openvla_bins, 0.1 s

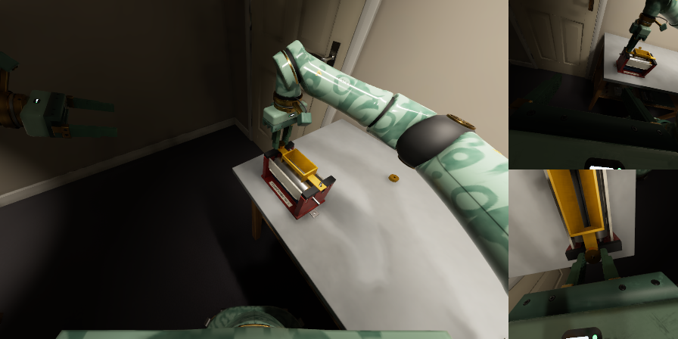R 80 -83 520, 0 65 76, -84 41 -35, 27. L -353 -124 413, 77 -7 63, 52 66 -55, 110. Base. Head 0 50. Camera 486, 0 -64 -77

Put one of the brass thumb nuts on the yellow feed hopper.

128 128 128 128 129 127 86 128 128 128 128 128 128 255 128 128 128 128 128
